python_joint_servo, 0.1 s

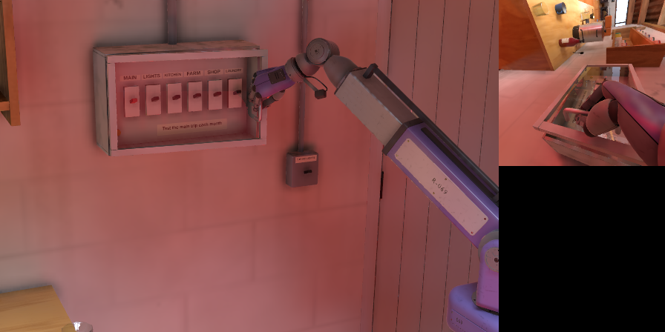R joints 65 125 166 17 -72 -76, 377 -617 1393, -3 -70 -72, 100 -4 -1, 0, tips 15 46 120, 17 57 121, 4 48 121, -12 51 120, -27 52 106. Torso joints 682. Camera 1282 1285 1864, -40 -87 -29, -91 42 1
arm.servo_j([1.138, 2.176, 0.166, 0.297, -1.262, -1.322])
arm.gripper.move(0.000)
arm.move_thumb(0.015, 0.046, 0.120)
arm.move_index(0.017, 0.057, 0.121)
arm.move_middle(0.004, 0.048, 0.121)
arm.move_ring(-0.012, 0.051, 0.120)
arm.move_little(-0.027, 0.052, 0.106)
torso.move(0.682)

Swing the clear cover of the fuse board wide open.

arm.servo_j([1.049, 2.212, 0.133, 0.167, -1.266, -1.181])
arm.move_thumb(0.020, 0.074, 0.102)
arm.move_index(0.019, 0.040, 0.115)
arm.move_middle(0.005, 0.041, 0.117)
arm.move_little(-0.027, 0.058, 0.107)
